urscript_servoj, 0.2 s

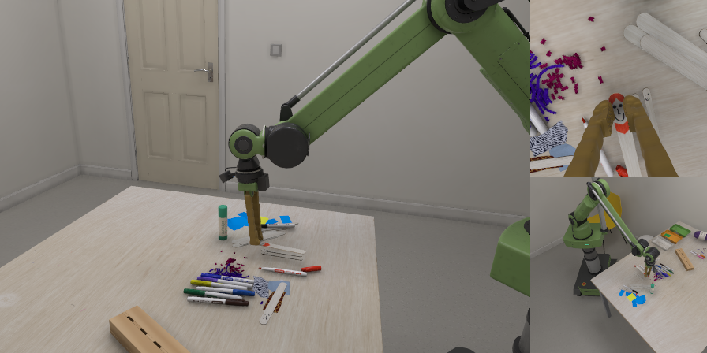R joints -54 47 133 2 97 -167, 497 627 788, -11 -8 -99, 65 -76 -1, 11. Torso joints 198. Camera -260 1085 1278, 79 -50 -34, -52 -85 3
servoj([-0.9338, 0.8276, 2.3211, 0.0286, 1.6875, -2.9120])
rq_move(226)
set_torso([0.198])

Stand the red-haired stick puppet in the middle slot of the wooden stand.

servoj([-0.9321, 0.7858, 2.2959, 0.0829, 1.6481, -2.7410])
rq_move(230)
